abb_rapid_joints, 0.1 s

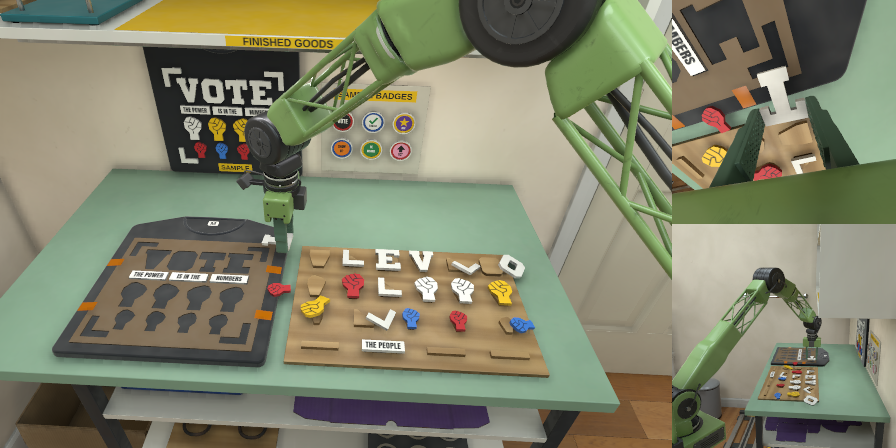R joints 5 46 86 0 48 -32, 956 -81 53, 0 0 -100, 45 -89 0, 49. Torso joints 557. Base. Camera 487 472 648, 42 -67 -61, -84 -54 2
MoveAbsJ [5.2,45.6,86.2,0.0,48.3,-31.8], vmax, fine, tool0;
g_MoveTo 49.2;
Set_torso [557.0];
Set_base [0.0,0.0,0.0];

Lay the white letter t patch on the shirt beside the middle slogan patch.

MoveAbsJ [3.9,47.2,82.4,0.0,50.5,-46.5], vmax, fine, tool0;
g_MoveTo 48.8;
Set_base [0.1,0.1,0.0];
